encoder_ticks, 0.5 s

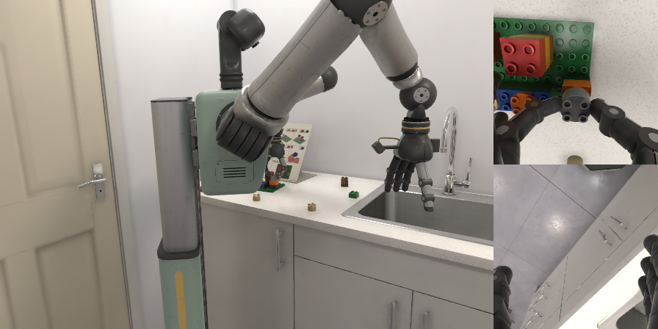R joints -33 145 40 120 -59 33 73, 463 -232 198, 0 0 -100, 0 100 0, 126, tips 0 -75 145, 23 74 147, 0 74 147, -23 74 147. L joints 110 6 100 130 66 8 -83, 242 526 67, -3 1 -100, 79 -61 -3, 24, tips 0 22 143, 23 -79 145, 0 -20 145, -23 -78 145. Torso joints 760. Base. Camera 23 -1033 468, 6 97 -22, 100 -7 -3
1676,3692,2505,3412,1372,2424,2882,126,0,-75,145,23,74,147,0,74,147,-23,74,147,3301,2111,3186,3531,2802,2141,1102,24,0,22,143,23,-79,145,0,-20,145,-23,-78,145,760,0,0,2048

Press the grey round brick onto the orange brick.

1677,3692,2505,3413,1372,2424,2882,126,0,-75,145,23,74,147,0,74,147,-23,74,147,3303,2110,3184,3533,2803,2143,1100,28,0,23,143,23,-79,145,0,-22,145,-23,-78,145,760,0,0,2048
